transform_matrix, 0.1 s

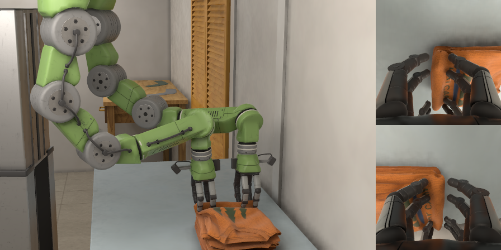R 413 28 858, 5 14 -99, -20 97 13, 35, tips 19 -25 147, 18 25 147, -18 25 147, -18 -25 147. L 544 55 854, 1 -11 -99, 20 -97 11, 34, tips 18 25 147, 18 -25 147, -18 -24 147, -18 24 147. Base. Camera 396 -1508 1425, -2 98 -21, 100 2 0
right matrix: -0.979 -0.200 0.052 0.413 -0.191 0.971 0.141 0.028 -0.078 0.129 -0.989 0.858; gripper: 0.035; thumb: 0.019 -0.025 0.147; index: 0.018 0.025 0.147; middle: -0.018 0.025 0.147; ring: -0.018 -0.025 0.147
left matrix: 0.980 0.199 0.006 0.544 0.199 -0.974 -0.107 0.055 -0.015 0.106 -0.994 0.854; gripper: 0.034; thumb: 0.018 0.025 0.147; index: 0.018 -0.025 0.147; middle: -0.018 -0.024 0.147; ring: -0.018 0.024 0.147
base: 0.000 0.000 0.000

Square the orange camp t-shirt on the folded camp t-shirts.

right matrix: -0.979 -0.199 0.048 0.413 -0.188 0.967 0.172 0.031 -0.080 0.160 -0.984 0.860; gripper: 0.040; thumb: 0.019 -0.027 0.147; index: 0.018 0.027 0.147; middle: -0.018 0.027 0.147; ring: -0.018 -0.028 0.147
left matrix: 0.980 0.200 0.001 0.543 0.199 -0.976 -0.088 0.058 -0.017 0.087 -0.996 0.854; gripper: 0.039; thumb: 0.018 0.027 0.147; index: 0.018 -0.027 0.147; middle: -0.018 -0.026 0.147; ring: -0.018 0.026 0.147
